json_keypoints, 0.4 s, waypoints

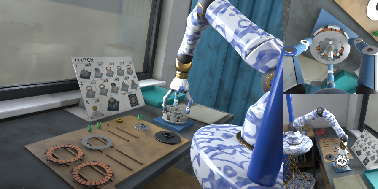R 596 -24 86, 1 -1 -100, 82 58 0, 103, tips 0 -62 147, 51 29 147, -50 28 147. Base. Camera -345 534 426, 90 -36 -27, -33 -93 13
{"arm": {"points": [595.3, -23.1, 205.7, 546.4, -59.5, 85.6, 646.3, 11.3, 85.9], "thumb": [0.0, -61.6, 146.6], "index": [50.9, 29.0, 146.5], "middle": [-50.2, 28.2, 146.7]}, "base": [0.0, 0.0, 0.000]}

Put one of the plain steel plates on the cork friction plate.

{"arm": {"points": [595.7, -23.1, 192.6, 553.0, -55.1, 72.4, 640.9, 7.2, 72.9], "thumb": [0.0, -51.6, 146.8], "index": [37.5, 21.3, 146.5], "middle": [-38.6, 21.7, 146.7]}, "base": [0.1, 0.0, 0.000]}
